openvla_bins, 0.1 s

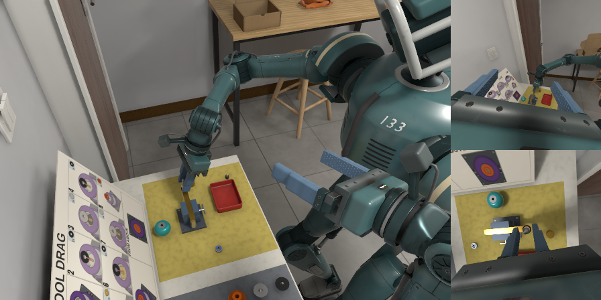R -112 90 999, -30 77 56, -40 -63 66, 26. L 117 22 521, -66 -42 62, 72 -14 67, 110. Base. Camera 841, -2 -72 -69

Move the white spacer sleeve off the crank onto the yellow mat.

128 128 128 128 128 128 61 128 128 128 128 128 128 255 128 128 128
